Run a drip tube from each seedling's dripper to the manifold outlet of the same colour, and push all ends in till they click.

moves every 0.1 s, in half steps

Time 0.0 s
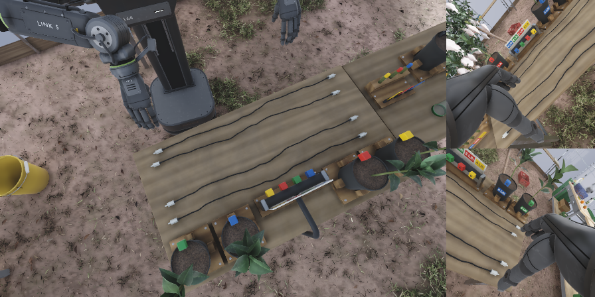C573 R450631321500600500527500404081t513490603i518589604m503590605r489590602l476588586e369579360 L548637395500600500473500596081t513510603i518411604m503410605r489410602l476412586e546625485

R496498502 L497498500
hold
R499500502
R499500502e503496497 L497500503e497494503
Re504492495 Le498488506
Re502486494 Le497482507
Re502486494 Le495480509
Re502482494 Le495476509
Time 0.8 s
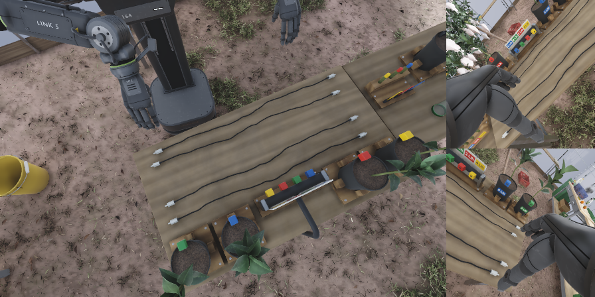C573 R450631321500600500527500404081t513490603i518589604m503590605r489590602l476588586e369577360 L548637395500600500473500596081t513510603i518411604m503410605r489410602l476412586e545622486

Re503480493 Le495472509
Re503478493 Le494468511
Re503476490 Le493464512
Re504474488 Le493462512
Re506470489 Le493460512
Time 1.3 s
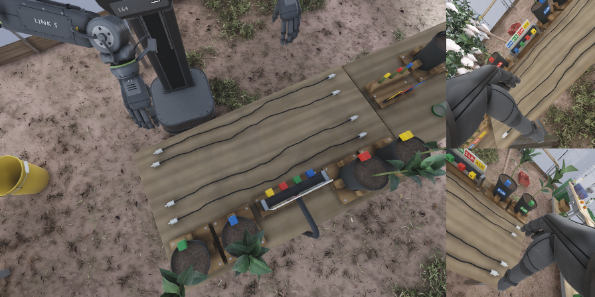C573 R450631321500600500527500404081t513490603i518589604m503590605r489590602l476588586e370573358 L548637395500600500473500596081t513510603i518411604m503410605r489410602l476412586e544616488

R496502502e506470489 Le494460511
Re506470489 Le494460511
Re507472488 Le494460508
Re507470488 Le494458508
Re510470488 Le495454506
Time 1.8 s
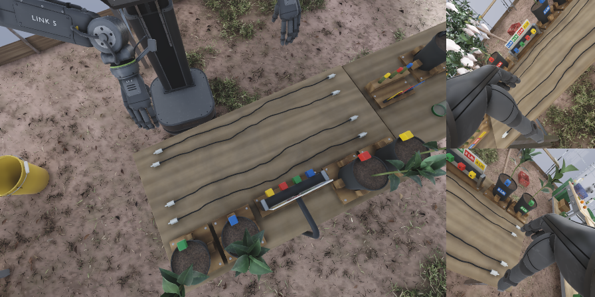C573 R450631321500600500527500404081t513490603i518589604m503590605r489590602l476588586e371567356 L548637395500600500473500596081t513510603i518411604m503410605r489410602l476412586e542608491

Re510470488 Le495454506
Re510470488 Le496452505
Re510472488 Le496450505
Re512472489 Le497448503
Re512472489 Le499450502
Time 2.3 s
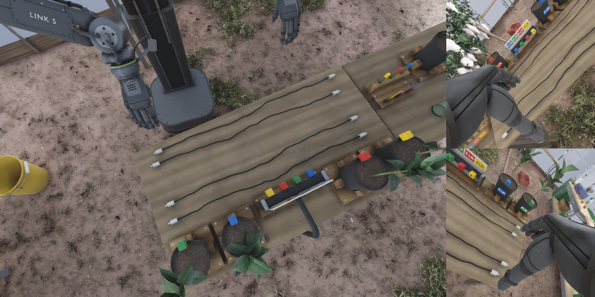C573 R450631321500600500527500404081t513490603i518589604m503590605r489590602l476588586e373560354 L548637395500600500473500596081t513510603i518411604m503410605r489410602l476412586e541598492

Re512472489 Le500450500
Re512474489 Le500448497
Re513474490 Le501444496
R497498503e512474492 Le502444494
Re512476492 Le503444493
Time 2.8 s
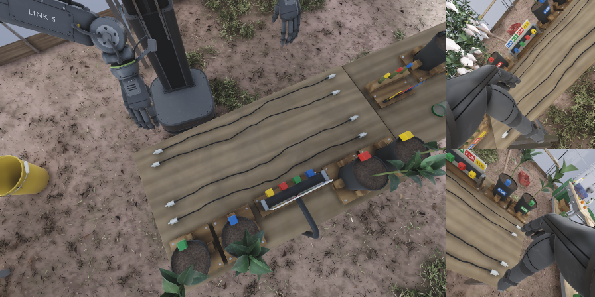C573 R450631321500600500527500404081t513490603i518589604m503590605r489590602l476588586e375555352 L548637395500600500473500596081t513510603i518411604m503410605r489410602l476412586e541588492

Re511478493 Le503446493
Re511482493 Le505452491
Re509484495 L497496500e505460491
Re508486496 Le505466491
R497496500e507488498 Le503470493
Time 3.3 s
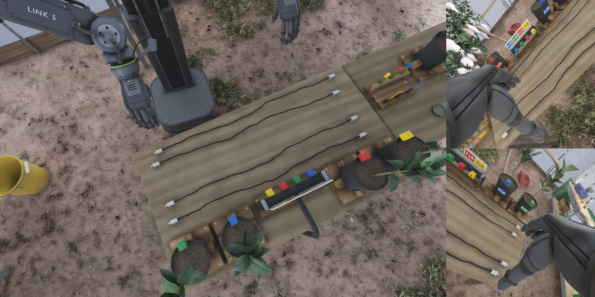C573 R450631321500600500527500404081t513490603i518589604m503590605r489590602l476588586e377551350 L548637395500600500473500596081t513510603i518411604m503410605r489410602l476412586e542579491

Re507490498
hold
Re503496500 Le504486495
hold
hold
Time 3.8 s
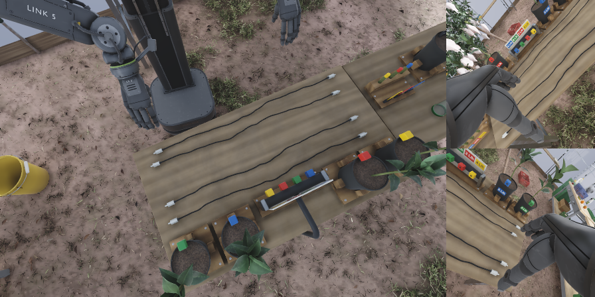C573 R450631321500600500527500404081t513490603i518589604m503590605r489590602l476588586e378549350 L548637395500600500473500596081t513510603i518411604m503410605r489410602l476412586e542575490

hold
hold
Lm500501500
Li498500500m500516499r500509501l500502501
Li497500500m500537488r500536496l502520506
Li496500500m501547468r502554473l505545497
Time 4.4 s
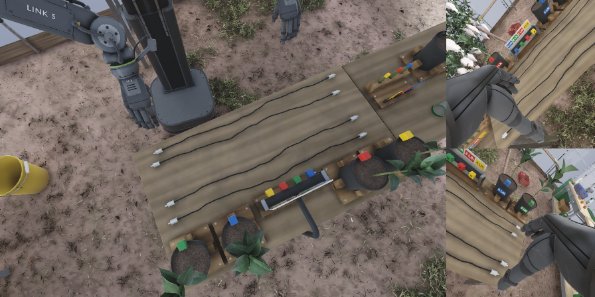C573 R450631321500600500527500404081t513490603i518589604m503590605r489590602l476588586e378549350 L548637395500600500473500596073t513510603i515411604m503438599r489434602l477424590e542575490

Li497500500m502536463r502544457l506552473
Lm501516473r502521462l504533460
Li499500500
Lm500501494l500500488
Lr500500498l500500496
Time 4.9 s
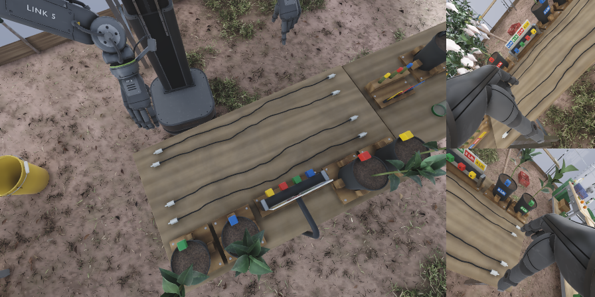C573 R450631321500600500527500404081t513490603i518589604m503590605r489590602l476588586e378549350 L548637395500600500473500596061t513511603i513411604m505463565r491467559l482467552e542575490

Rm500498500 Lr500499496l500500498
R497498503i498500500m500484499r500491501l500498501 Lm500500499r500500498
Ri496500500m500463488r500464495l502480506 Lr500500498
Ri496500500m501453468r502446473l505455497 Lr500500499
Ri497500500m502464463r502456456l506448473
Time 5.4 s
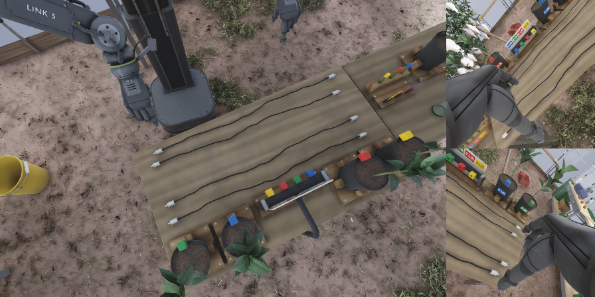C573 R450631321500600500527500404065t513490603i514589604m504545585r490543588l479554589e378549350 L548637395500600500473500596061t513511603i513411604m505464563r491467556l482467550e542575490

Rm501484473l503467461
Rm501496488l502489470
Rm500499495l500500486
Rm500500496r500501496l501500495
Rm500500497l500501497 Le497510500
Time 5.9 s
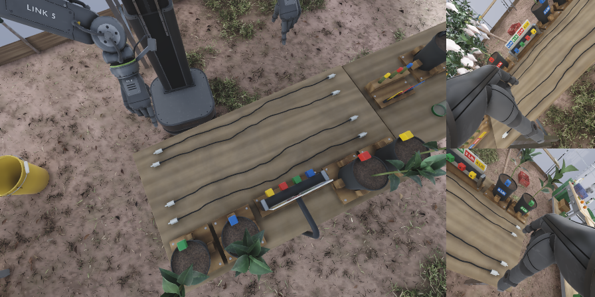C573 R450631321500600500527500404061t513489603i513589604m505536563r491533558l482532551e378549350 L548637395500600500473500596061t513511603i513411604m505464563r491467556l482467550e542575490

Rr500501497 L497498503e489530507
Le481554508
L497498503e475570508
Le469582506
Le463590501
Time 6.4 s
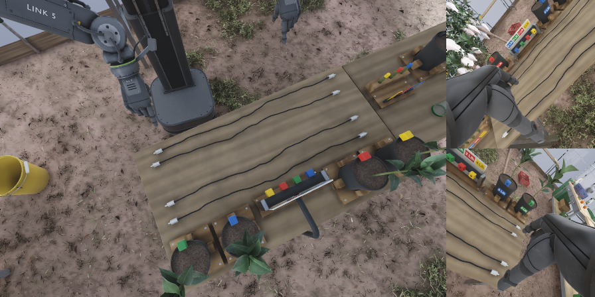C573 R450631321500600500527500404061t513489603i513589604m505536563r491534556l482533550e378549350 L548637395500600500473500596061t513511603i513411604m505464563r491467556l482467550e538585492

Le458596495
Li500501500e452600487
R486506499499500502500t500506501i500495501 L494502498500500497500t500494501i500506501e458584482
R468514498498500506500t500511501i500489501 L493510492501500493500t500489501i500511501e477552481
R444530496497500513500t500512501i500488501e470524496 L493520487502500488500t500488501i500515501e494526482
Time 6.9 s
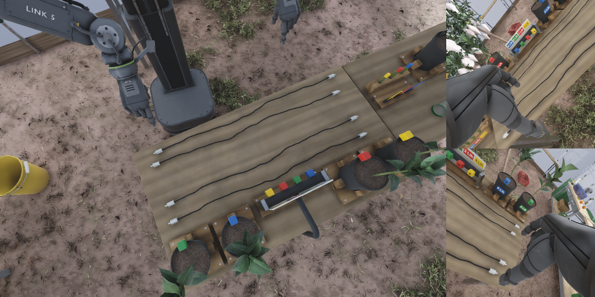C573 R448632321498600499527500404049t513497604i513580605m505536563r491534556l482533550e377549350 L548638394502600500473500596048t513503604i513420605m505464563r492467556l482467550e530603490

R420542495496500517500t500513500i500487500e457534496 L491528483505502484500t500487500i500514500e503512480
R400554494495502522500t500512500i500487500e440550495 L490536477506502479500t500488500i500513500e507512475
R385558493493502525500t500513500i500487500e434548499 L490542471507502475500t500487500i500512500
R377562494493502528500t500513500i500489500e442540502 L489546468507500472500t500488500i500505500
R374562494492500529500t501512499i501489499m500500499r500500499l501500499e445534505 L489550466507500469500t500491500i500505500
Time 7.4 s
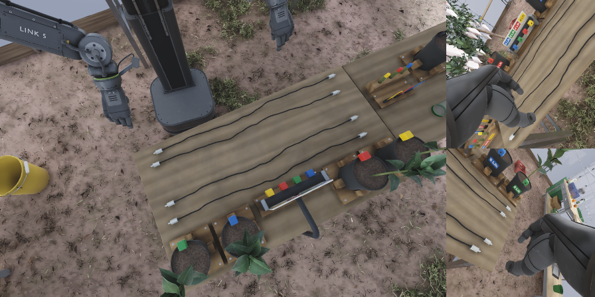C573 R427643319482598495526500404020t513516605i513562605m505536562r491534556l482533550e366557349 L547646389517598505474500596022t513485605i513437605m505464563r492467556l482467550e531605485

R371562494492502529500t500498500i500499500m500501500r501500500l501500500e440542508 L489552463507500469500t500498499i500505499m500500499
R371560494492502529500t500499500i500499500m500501500e440542511 L488552460508502468500t501484496i502522495m500500498r500499498l500500498e498530465
R370560493492502529500t500507499i500492499m501500500e440542514 L487554459508502468500t499500500i500501500m501500500r500499500l501500500e480546445
R368558492492500529500t502527492i503475491m500500498r499500498l500500498e439546518 L485552458508502468500t501483496i501514496m500500499r500500499l500500499
R368556492492502529500t500503500i500498500m500499500r499500500l499500500e440546521 L485552458508502468500t500506502i499490502m500500501r500500501l500500501
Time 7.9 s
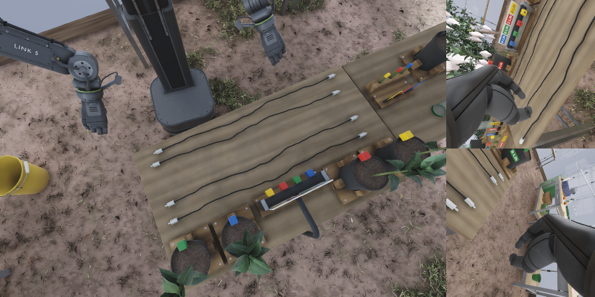C573 R400655317462592490526500403000t514531601i515544601m505537561r492534555l482533549e353565352 L546657381538592511474500597002t513472602i514451603m505464561r492466555l482467550e528614475

R368554492492502529500t499493501i498510502l500500501e435552527 L487550456508502468500
R368552492492502529500m500500501r500500501l500500501e438550530 L487548456507502469500
R367552493492502529500e437548534 L488548457507502469500
R370550493493500528500e440546537 L488542460505502471500
R373546493493502528500e443546539 L489538463506502474500
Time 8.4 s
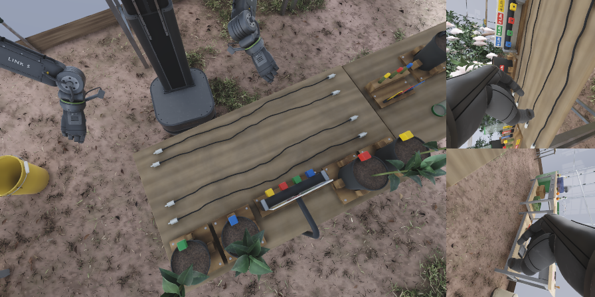C573 R376665315446583487524500403016t512519604i512559605m505537562r492534556l482533550e340575358 L544666372556582514475500597016t513481605i513440605m505464562r492466555l482467550e521623464

R381540495494500526500e452546538 L489534466505502478500
R391534495494502523500e461536533 L492530468503502480500
R407530495494500521500e470528527 L494526472504502483500
R424524496495500516500e474524526 L495522478503502484500
R444516499496500512500e482522519 L495514483503500490500
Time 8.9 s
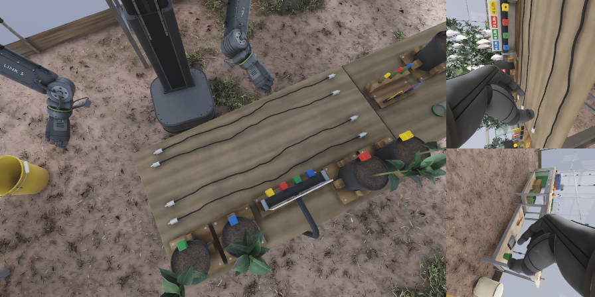C573 R353673313433572484524500403017t512519604i512560605m505537562r492534556l482533550e332582364 L543672365568572516476500597016t513481605i513440605m505464562r492466555l482467550e516627456

Re490514512
L498502499500500497500
L499500502
hold
L502500501500500500500
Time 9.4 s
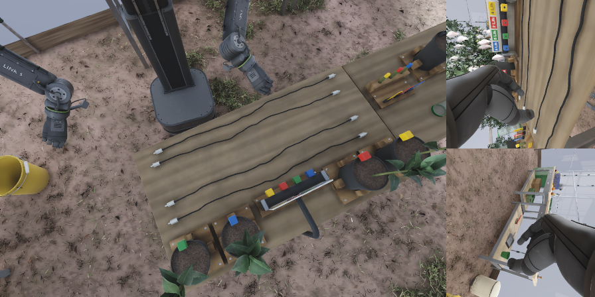C573 R350673313432571483524500403017t512519604i512560605m505537562r492534556l482533550e330584366 L543673365569571516476500597016t513481605i513440605m505464562r492466555l482467550e515628454

hold
hold
L500498503
hold
R500498503
hold
R500498503
hold
R500498503
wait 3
Re486518517
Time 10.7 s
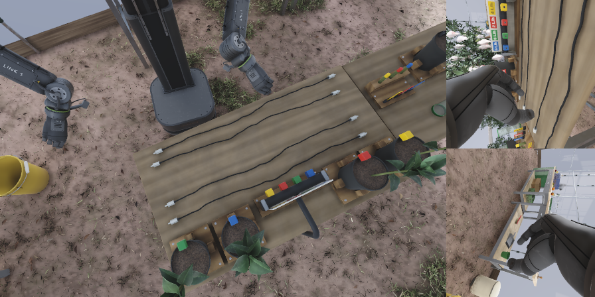C573 R350673313432571483524500403017t512519604i512560605m505537562r492534556l482533550e330584366 L543673365569570517476500597016t513481605i513440605m505464562r492466555l482467550e515628454

Re478536531
Re472550544
Re474552548
Re478552549
Re483554550
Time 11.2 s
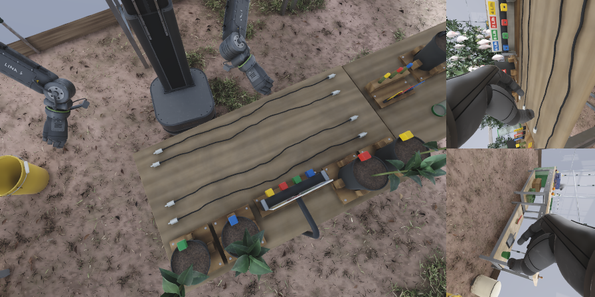C573 R350673313432571484524500403017t512519604i512560605m505537562r492534556l482533550e325592374 L543673365569570517476500597016t513481605i513440605m505464562r492466555l482467550e515628454

R499498502e488554550
Re491554549
Re497556552
Re502558552
Re507560555
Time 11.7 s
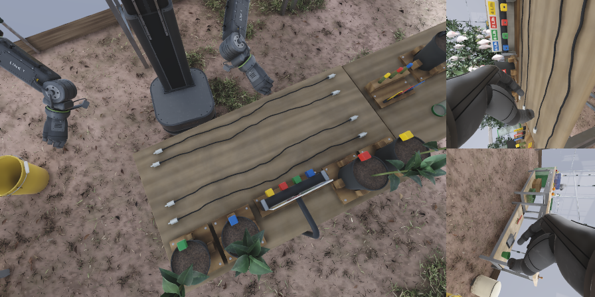C573 R350673313432571484524500403017t512519604i512560605m505537562r492534556l482533550e323603384 L543673365569571517476500597016t513481605i513440605m505464562r492466555l482467550e515628454

R499498502e513562557
Re519566559
Re528570561
Re533564557
hold
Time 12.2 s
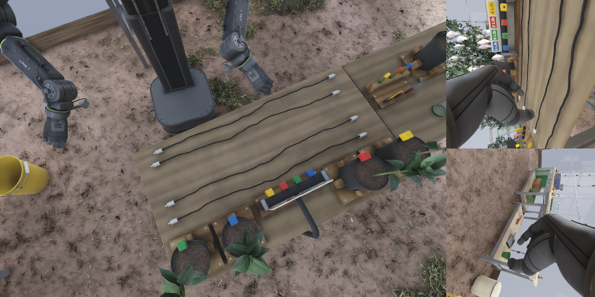C573 R350673313432571484524500403017t512519604i512560605m505537562r492534556l482533550e327616396 L543673365569571517476500597016t513481605i513440605m505464562r492466555l482467550e515628454

hold
R499498502
hold
hold
hold
B502502501
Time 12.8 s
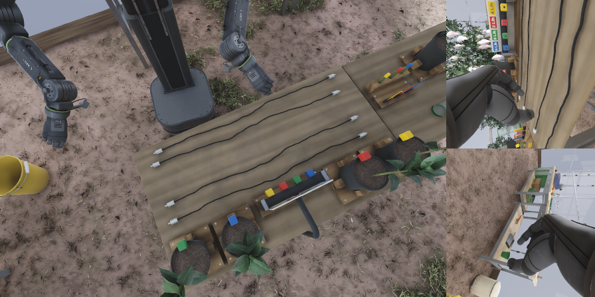C573 R350673313432571483524500403017t512519604i512560605m505537562r492534556l482533550e329618399 L543673364569571517476500597016t513481605i513440605m505464562r492466555l482467550e515628454

B508506502
B517512504
B525518507
B533525509
B540530511
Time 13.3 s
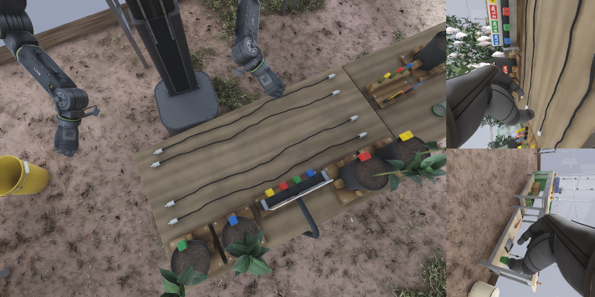C573 R364673303432571482526500403017t512519604i512560605m505537562r492534556l482533550e339618390 L556672359569570518474500597016t513481605i513440605m505464562r492466555l482467550e524628448

B546535512
B550538514
B554541515
B557543516
B558544516
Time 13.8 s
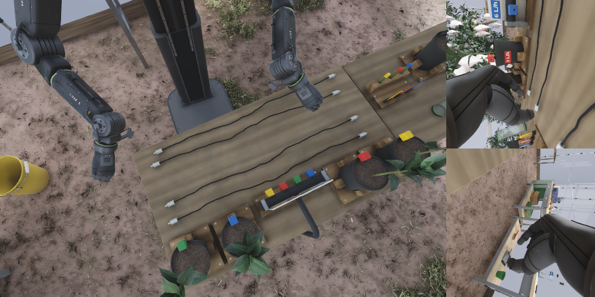C573 R400673280433571478531500405017t512519604i512560605m505537562r492534556l482533550e369618367 L588673346568570522469500595016t513481605i513440605m505464562r492466555l482467550e551628434

B558543515
B556542515
B553540515
B549538514
B545534512
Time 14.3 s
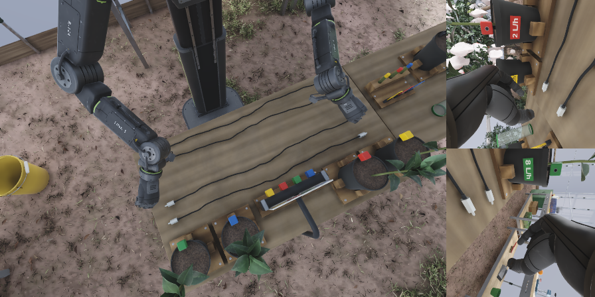C573 R437673259434571475536500407017t512519604i512560605m505537562r492534556l482533550e402618343 L622673334566571525464500593016t513481605i513440605m505464562r492466555l482467550e580628420

B539529510
B532523508
B524518506
B515512504
B507505502
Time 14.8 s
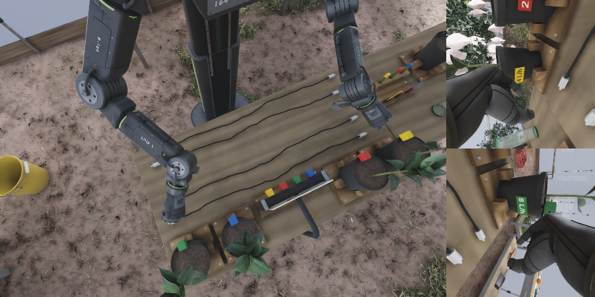C573 R455673249435571473538500407017t512519604i512560605m505537562r492534556l482533550e420618332 L638673329565571527462500593016t513481605i513440605m505464562r492466555l482467550e596628414

L495496503
hold
hold
hold
hold
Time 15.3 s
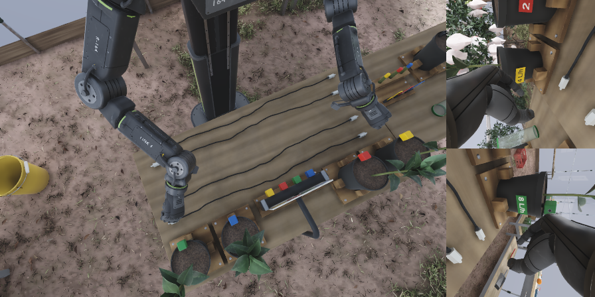C573 R454673249435571473538500407017t512519604i512560605m505537562r492534556l482533550e420618331 L637673329566570527462500593016t513481605i513440605m505464562r492466555l482467550e596628413

hold
hold
hold
hold
hold
hold
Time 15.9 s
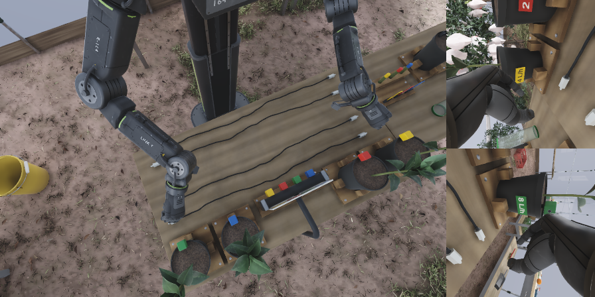C573 R454673249435571473538500407017t512519604i512560605m505537562r492534556l482533550e420618331 L637673329566570527462500593016t513481605i513440605m505464562r492466555l482467550e596628413

R502512494 L501514493
R504528485500498500500 L503528484
R508546478 L502546476500498500500
R508556473500496500500 L503556471
R508560478 L502562476
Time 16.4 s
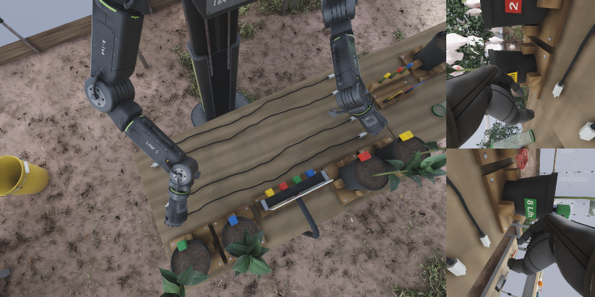C573 R455680245435571473539500408017t512519604i512560605m505537562r492534556l482533550e425620330 L638680325565570528461500592016t513481605i513440605m505464562r492466555l482467550e594629408

R507558485 L499560482
R503550493499496502500 L500552490499498502500
R501540498 L498542496
R500526500 L498526499
L499514502500500500500
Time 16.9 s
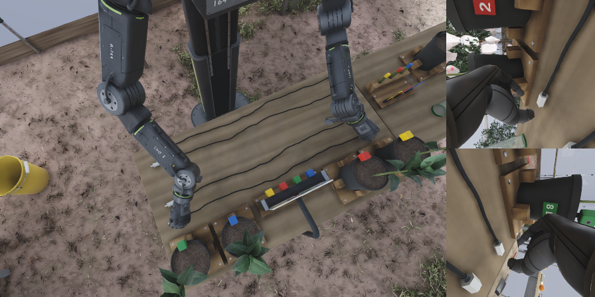C573 R456689244435570471541500409017t512519604i512560605m505537562r492534556l482533550e431623329 L638689323565571528460500592016t513481605i513440605m505464562r492466555l482467550e591631402

hold
hold
R500498503
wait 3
L500498503
hold
hold
R498512499i500499500 L502510501t500497499
R498526496500502497500t501511498i502489497m500500499r500500499l500500499 L502524501t500488497i500508498m500500499r500500499l501500499
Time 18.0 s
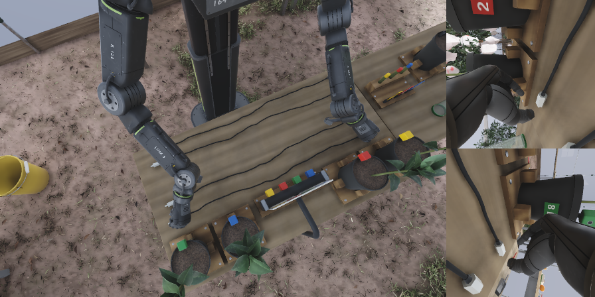C573 R456690244435570471541500409017t512519604i512559605m505537562r492534556l482533550e432624329 L638690323565571528460500592016t513480605i513440605m505464562r492466555l482467550e591631402

R498536496t500501500i500498500m500500501r501500500l501500500 L502536501500498500500t500498500i500501500m500499500r500501500l501500500
R497538497t501508499i501492499m499500500r500500499 L502538501t500493499i500506499r500500499
R498532499500502500500t502521492i503480492m500500498r500500498l500500499 L502534501t502482494i503518494m500500498r500500498l500500498
R499526502t500502500i500497500m500500499r499500500l499500500 L500526503t500499500i500501500m500500501r500499500l500499500
Rt499492502i498510502m500500501r500500501l500500501 Lt499509502i499494502m500500501r500500501l500500501
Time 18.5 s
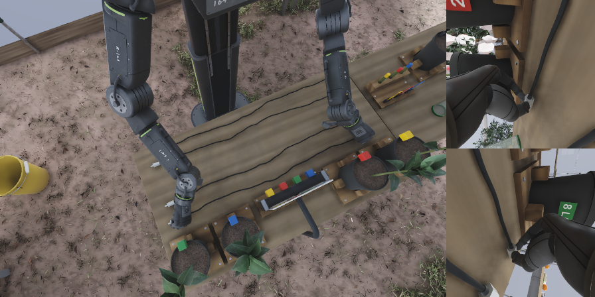C573 R456697243435571472539500408000t512530602i514547602m505537561r492534554l482533549e437625328 L638697323565570529460500591000t513468602i514451603m505463561r492466554l482467549e589631398

Rt500489503i498513503 Lt500513503i498490503l500500501
Rt501491502i499510502 Lt500508502i498493502
Rt500497501i500503501 L500500500t500503500i499498500
Rt501500500 Lt500499500i500501500
Ri501499500
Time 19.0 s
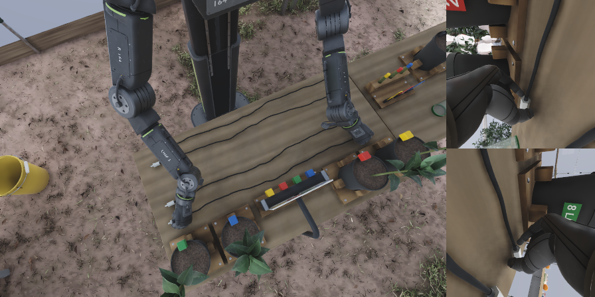C573 R456698243435571472539500408015t512520605i512559606m505537563r492534556l482533550e438626328 L638698323565571529460500591014t512479605i512442606m505463563r492466555l482467550e588632398

Ri500498500
R499500502t500501500i500498499
Rt500503500i500495499 Lt500496500i500504500
Rt500505500i500493500 Lt500494500i500507500
Ri500495500 Lt500494500
Rt501505500i501495500 Lt500494500i501507500
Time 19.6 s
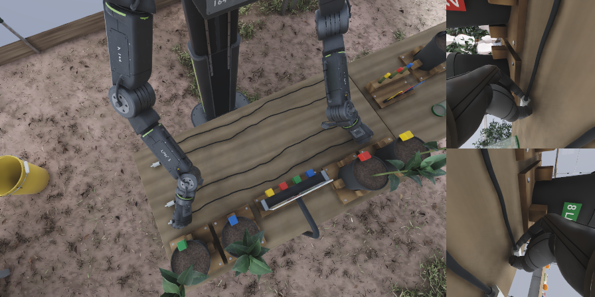C573 R456698243435571472539500408009t512524605i512555606m505537562r492534556l482533550e438626328 L638698323565571529460500591007t513474605i513447606m505463563r492466555l482467550e588632398

Rt500504500i501493500 Lt500496499i501506499
Rt500505500 Lt501489496i502513495m500500498r500500498l500500499
Rt501503499i501495498 Lt502482493i503519492m500500497l501500498
Rt501510496i502488495m500500498r500500498l500500498 Lt502479492i503519492r500500497
Rt502517493i503482492m500500497 Lt502478492m500500497l501500498
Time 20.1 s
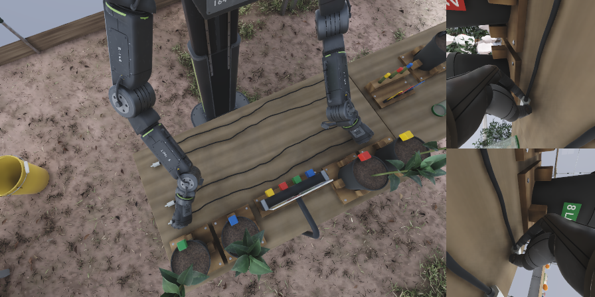C573 R456698243435571472539500408005t512527605i513551606m505537562r492534555l482533550e438626328 L638698323565571529460500591003t513473605i513451605m505463560r492466553l482467548e588632398

Rt502520492i503481492r500500497 Li503518492r500500498l500500498
Rt502519493m500500497l501500498 Lm500500497r500500498l500500498
Rr500500498 Lr500500498l500500498
Rt501512496i502488495m500500497r500500498l501500498
Rt500507498i501492498r500500498l500500498 Lt507483493i493512494m500500498r500500498l500499498
